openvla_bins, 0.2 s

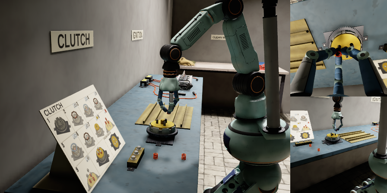R 106 58 1270, -2 97 24, -79 14 -60, 11, tips 0 -15 146, 12 7 146, -11 6 146. Base. Camera 476, 3 -97 -24

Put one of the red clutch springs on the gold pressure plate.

103 130 122 129 104 122 0 128 128 128 128 128 128 128 128 128 128 128 128
